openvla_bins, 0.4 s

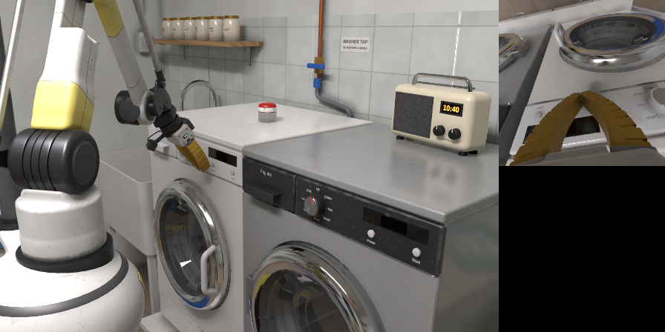R -135 6 1442, 47 69 56, -60 -22 77, 0. Camera 1459, 0 -96 -28

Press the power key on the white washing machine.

140 129 138 128 128 128 1
